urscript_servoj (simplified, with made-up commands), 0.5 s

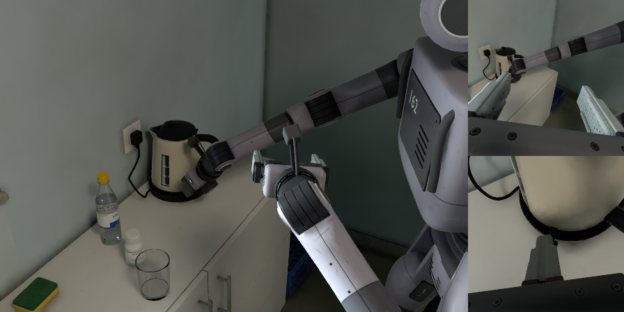R joints 53 20 -68 45 -159 58 78, 638 -325 52, 48 -38 -79, -62 -79 1, 0. L joints 30 36 -15 121 -77 68 -40, 391 88 411, 9 -97 -23, -99 -8 -8, 94. Torso joints 385. Camera 433 923 916, 5 -86 -51, -100 -7 1
right: servoj([0.9315, 0.3472, -1.1810, 0.7814, -2.7827, 1.0198, 1.3667])
right: rq_move(255)
left: servoj([0.5152, 0.6217, -0.2673, 2.1067, -1.3501, 1.1885, -0.6926])
left: rq_move(0)
set_torso([0.385])

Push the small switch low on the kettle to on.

right: servoj([0.9480, 0.3206, -1.2487, 0.7084, -2.7443, 0.9658, 1.3892])
left: servoj([0.5173, 0.6208, -0.2689, 2.1039, -1.3504, 1.1892, -0.6924])
